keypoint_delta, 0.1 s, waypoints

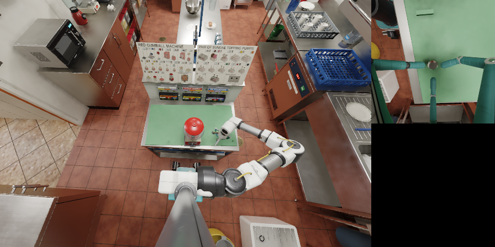R 296 1115 325, 0 100 0, 57 0 82, 41, tips 0 -27 167, 23 13 167, -23 14 167. Base. Camera 2026, 0 92 40, 100 1 0

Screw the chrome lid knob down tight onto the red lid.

R500527500497500496503500503t500500500i500500500m500500500 B500501500
